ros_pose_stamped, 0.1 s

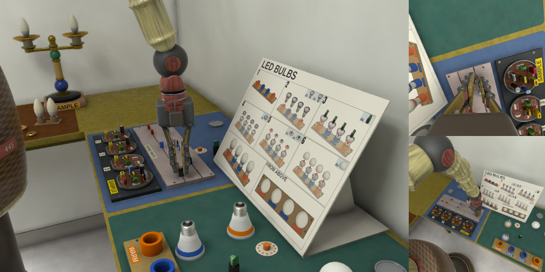R 542 186 826, 0 0 -100, -97 -24 0, 13. Base. Camera 735 -705 1286, -13 91 -39, 99 11 -6
pose: {position: {x: 0.5422, y: 0.1861, z: 0.8256}, orientation: {x: 0.787, y: -0.617, z: 0.002, w: 0.000}}
gripper: {position: 0.0131}
base: {forward: 0.0000, left: 0.0000, turn_left: 0.000}

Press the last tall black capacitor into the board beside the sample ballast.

pose: {position: {x: 0.5404, y: 0.1869, z: 0.8415}, orientation: {x: 0.787, y: -0.617, z: 0.002, w: 0.000}}
gripper: {position: 0.0001}
base: {forward: 0.0002, left: -0.0001, turn_left: 0.000}
